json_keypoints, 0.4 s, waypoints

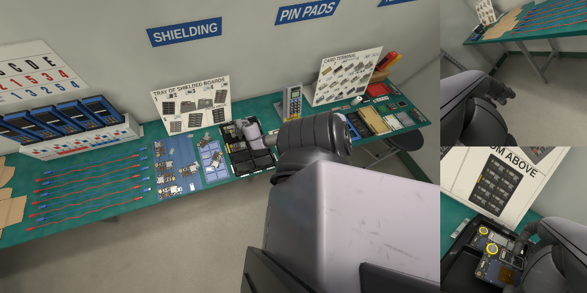R 185 -553 38, 5 2 -100, 38 -92 0, 26, tips 15 20 108, 24 76 109, 5 45 65, -12 42 57, -28 39 52. L 300 359 194, 0 0 -100, -100 0 0, 96, tips 15 12 123, 26 -105 124, 5 -106 125, -16 -106 122, -40 -102 103. Base. Head -76 66. Camera 175 -58 900, 10 -40 -91, -97 -24 0
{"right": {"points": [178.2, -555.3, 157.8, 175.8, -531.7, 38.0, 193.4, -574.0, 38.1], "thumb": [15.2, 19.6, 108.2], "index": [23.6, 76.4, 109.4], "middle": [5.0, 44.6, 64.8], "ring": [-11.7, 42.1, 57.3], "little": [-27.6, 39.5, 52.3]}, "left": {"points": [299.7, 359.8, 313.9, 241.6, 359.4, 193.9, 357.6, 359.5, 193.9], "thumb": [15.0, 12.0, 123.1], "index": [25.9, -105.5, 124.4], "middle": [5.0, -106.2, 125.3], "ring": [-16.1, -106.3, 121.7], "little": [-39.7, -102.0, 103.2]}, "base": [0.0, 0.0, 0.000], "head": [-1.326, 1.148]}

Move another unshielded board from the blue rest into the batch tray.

{"right": {"points": [97.3, -587.3, 147.2, 99.8, -569.2, 27.6, 111.2, -597.6, 27.5], "thumb": [15.8, 22.6, 107.4], "index": [23.7, 72.4, 108.4], "ring": [-11.5, 41.3, 58.0], "little": [-27.4, 39.5, 52.3]}, "left": {"points": [299.3, 359.6, 313.9, 241.3, 359.5, 193.9, 357.3, 359.6, 193.8]}, "base": [-0.2, 0.4, 0.000], "head": [-1.312, 1.148]}
